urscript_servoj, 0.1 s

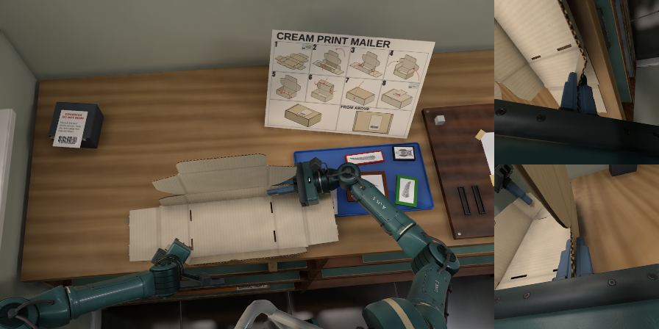R joints 31 40 -44 77 -51 56 -91, 508 -127 58, 18 95 -24, 98 -19 0, 2. L joints 97 46 -126 129 -137 59 -37, 407 161 58, 44 -9 -89, -59 72 -36, 2. Torso joints 394. Base. Camera 94 60 1298, 37 -11 -92, -27 -96 0
servoj([0.5493, 0.7039, -0.7618, 1.3403, -0.8912, 0.9850, -1.5891]) # right
rq_move(249) # right
servoj([1.6844, 0.8104, -2.1951, 2.2550, -2.3983, 1.0374, -0.6493]) # left
rq_move(250) # left
set_torso([0.394])
set_base([0.000, 0.000, 0.0000])

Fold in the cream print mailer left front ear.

servoj([0.5669, 0.7185, -0.7876, 1.3501, -0.9117, 0.9664, -1.5705]) # right
rq_move(254) # right
servoj([1.7024, 0.7460, -2.2048, 2.2327, -2.4001, 1.0414, -1.0034]) # left
rq_move(254) # left
set_torso([0.396])
